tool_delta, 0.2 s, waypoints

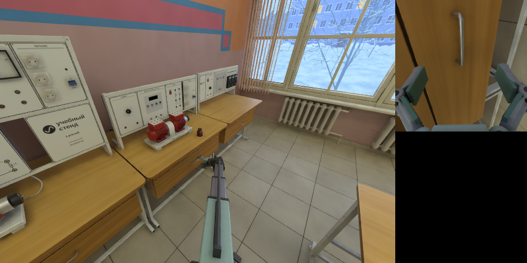R 17 919 995, -66 50 56, 39 86 -32, 96. Camera 1064, 0 52 86, 100 0 0

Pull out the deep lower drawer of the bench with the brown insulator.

R501501502500501500500
